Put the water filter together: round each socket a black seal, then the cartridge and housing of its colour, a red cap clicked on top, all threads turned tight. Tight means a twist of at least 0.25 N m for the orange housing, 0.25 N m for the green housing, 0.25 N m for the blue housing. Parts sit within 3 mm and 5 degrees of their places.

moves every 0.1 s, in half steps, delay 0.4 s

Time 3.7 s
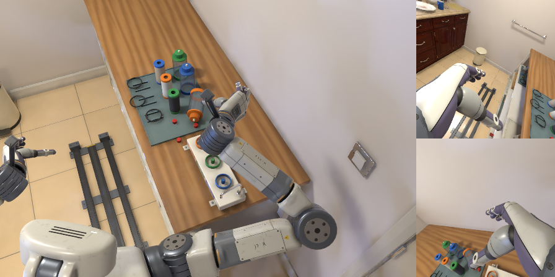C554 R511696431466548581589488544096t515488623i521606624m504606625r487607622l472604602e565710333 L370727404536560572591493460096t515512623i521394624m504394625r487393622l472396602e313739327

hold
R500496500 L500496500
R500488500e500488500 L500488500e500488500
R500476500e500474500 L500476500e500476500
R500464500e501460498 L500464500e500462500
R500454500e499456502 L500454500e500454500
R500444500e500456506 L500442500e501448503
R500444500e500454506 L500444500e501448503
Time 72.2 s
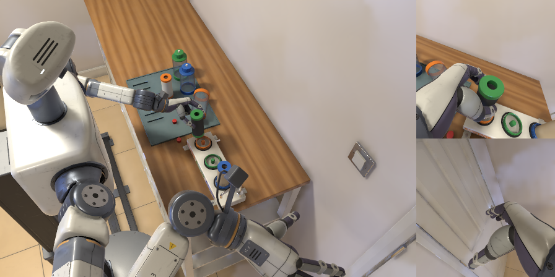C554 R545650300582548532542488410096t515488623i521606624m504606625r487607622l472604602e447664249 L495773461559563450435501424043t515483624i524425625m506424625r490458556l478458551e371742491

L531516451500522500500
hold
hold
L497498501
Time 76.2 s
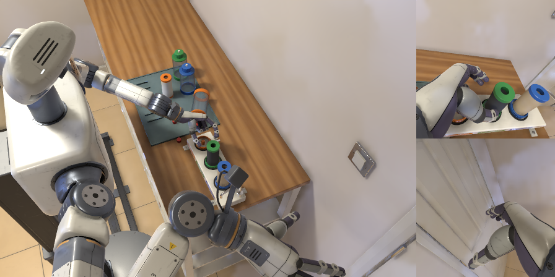C554 R545650300582548532542488410096t515488623i521606624m504606625r487607622l472604602e447664249 L499778453545565439419500441064t515493625i524414625m506414626r490460566l479461559e380738499

L435476596502468501500
L435482596502468501500
L433488596501468503500
L433494596501468503500
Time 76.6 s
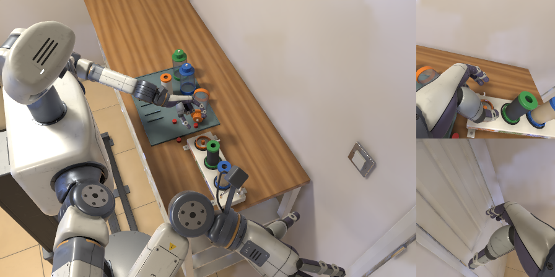C554 R545650300582548532542488410096t515488623i521606624m504606625r487607622l472604602e447663249 L487770472555566449432500427064t515493625i524414625m506414626r490460566l479461559e365727502

L431500600501468503500e439462482
L433502600501468503500
L433502602501468503500
L433500602501468503500
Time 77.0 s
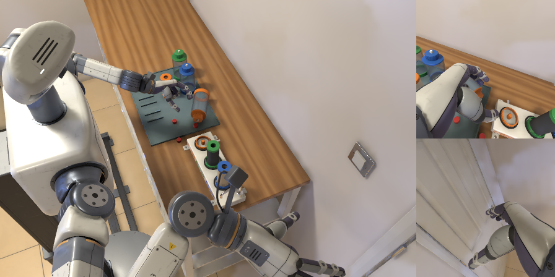C554 R545650300582548532542488410096t515488623i521606624m504606625r487607622l472604602e447663249 L472767494565567464452500412064t515493625i524414625m506413626r490460566l479461559e351717501

L434504598501468503500e460492468
L435512596501466503500e468498470
L436528593501466503500
L440550587501464504500
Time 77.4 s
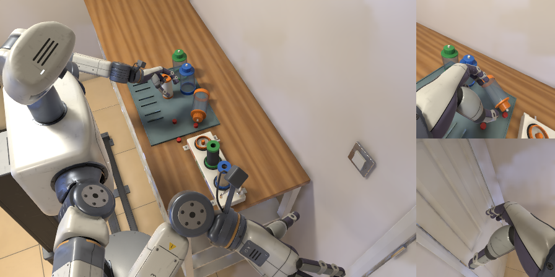C554 R545650300582548532542488410096t515488623i521606624m504606625r487607622l472604602e447664249 L459767514570569479471500404064t515493625i524414625m506413626r490460566l479461559e340712496

L451562572501468503500
L466566552501472503500e509560467
L479552531499480502500
L491526514
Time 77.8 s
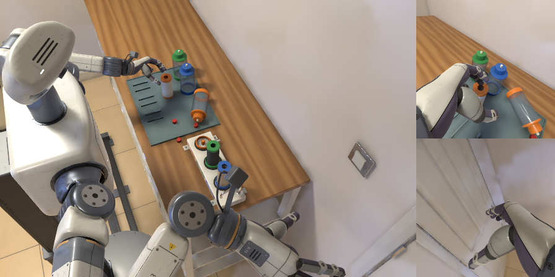C554 R545650300582548532542488410096t515488623i521606624m504606625r487607622l472604602e447663249 L447774532571570495494500400064t515493625i524414625m506413626r490460566l479461559e335714489

L497508503
L500500500502500501500
hold
L500500500
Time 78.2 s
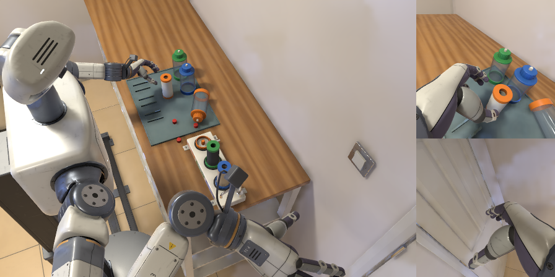C554 R545650300582548532542488410096t515488623i521606624m504606625r487607622l472604602e447663249 L443783539571571503505499400064t515493625i524414625m506413626r490460566l479461559e337723485

L503502499
L515514501
L529528501
L537538504
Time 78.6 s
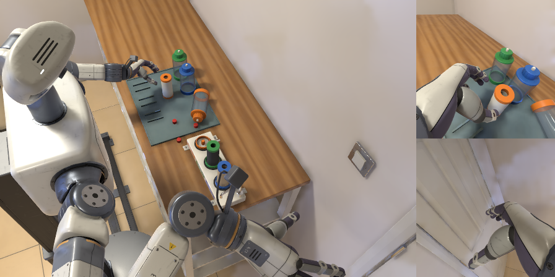C554 R545650300582548532542488410096t515488623i521606624m504606625r487607622l472604602e447663249 L443783539570571504505500400064t515493625i524414625m506413626r490460566l479461559e337723484

L539538502
L533532502
L525524500
L519520500e520516502
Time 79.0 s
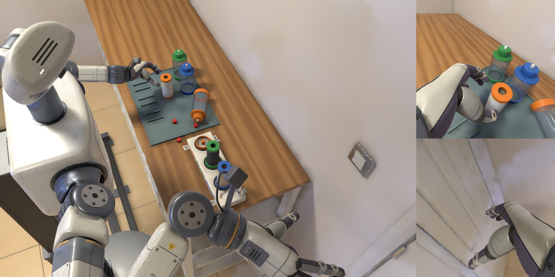C554 R545650300582548532542488410096t515488623i521606624m504606625r487607622l472604602e447663249 L449788539570571504505500400064t515493625i524414625m506413626r490460566l479461559e341728485

L517518499
L512512502
hold
hold
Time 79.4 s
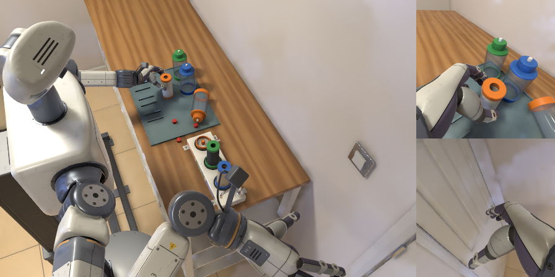C554 R545650300582548532542488410096t515488623i521606624m504606625r487607622l472604602e447663249 L453793539570571504505500400064t515493625i524414625m506413626r490460566l479461559e347734484

Lt500495500i500506500m500506500
Lt500489500i500512500m500512500
Lt500489500i500512500m500512500
Lt500490500i500505500m500506500
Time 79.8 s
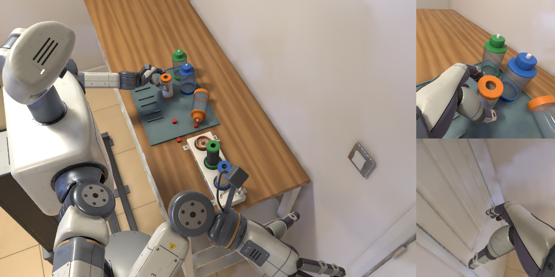C554 R545650300582548532542488410096t515488623i521606624m504606625r487607622l472604602e447663249 L455794539570571504505500400063t515493625i524414625m506414626r490460566l479461559e349735485

Lt500501500
Lt500495499i499503500m500504499r500500499
Lt501490498i499506499m500506498r500500497l500500497
Lt501486498i499506499m500507498
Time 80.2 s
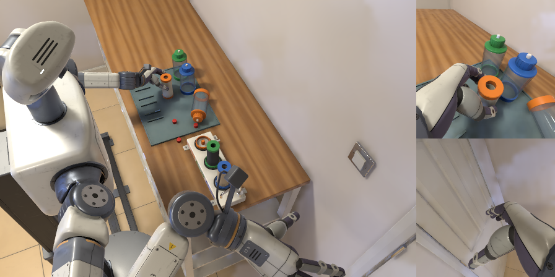C554 R545650300582548532542488410096t515488623i521606624m504606625r487607622l472604602e447663249 L455794539570571504505500400045t515485625i524425626m506424626r490460566l479461559e349735485

Lr500500497l501500497
Lt501484498i499508499m500509498r500500497l501499498
Ll501499498
Lr500500497l500500498
Ll500500498
Lr499500497l500500498
L501488498
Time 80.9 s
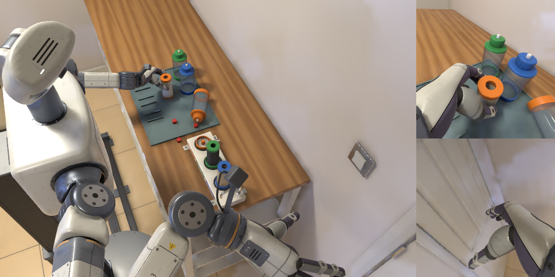C554 R545650300582548532542488410096t515488623i521606624m504606625r487607622l472604602e447663249 L455794539570571504505500400043t515484625i524427626m506426625r491460561l479460554e349735485

L501468496500502500500
L511452478500508500500t500484497r500499498l500499499
L529450451500518500500e491464527
L543456426500526500500e499468529
L552460412500532500500r500498499l500499499e506470532
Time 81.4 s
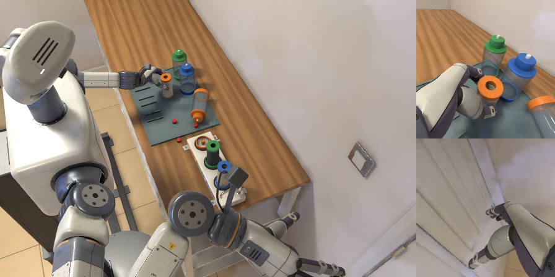C554 R545650300582548532542488410096t515488623i521606624m504606625r487607622l472604602e447663249 L455791539570571503504500400043t515484625i524427626m506426626r490460558l479460552e348734485

L557462405499534502500e515476532
L557462405499534502500e522476535
L557462403499534502500e528478537
L557464403500534500500e534482537
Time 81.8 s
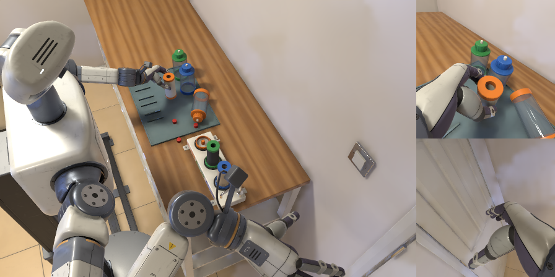C554 R545650300582548532542488410096t515488623i521606624m504606625r487607622l472604602e447664249 L462783526570571493490500401042t514484624i524427626m506425626r490459556l478459551e347728491

L557470403500534500500
L558480401500536500500
L558490399499536502500
L561496398499536502500
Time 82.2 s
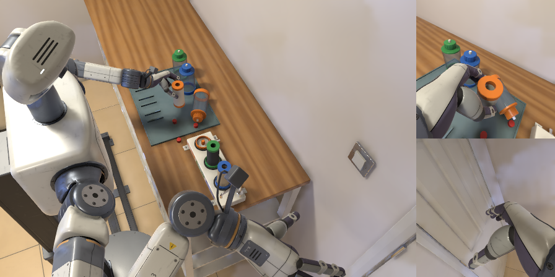C554 R545650300582548532542488410096t515488623i521606624m504606625r487607622l472604602e447663249 L473776506566572477468500405042t514484624i524427626m506425626r490457556l478458551e352724497

L561504398500534500500e564534504
L560514402500534500500
L553522410500532500500
L547522423500528500500
